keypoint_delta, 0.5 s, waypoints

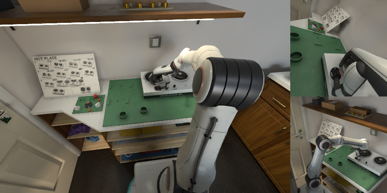R 97 539 623, -3 100 -1, -83 -2 56, 32, tips 21 30 160, 23 103 160, 9 64 90, -15 61 80, -32 60 73. Base. Head -7 46. Camera 631, 0 72 70, 100 0 0

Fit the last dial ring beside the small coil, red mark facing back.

R423478484502501496496500503t501498502i500502503m499498514r501497512l502496510
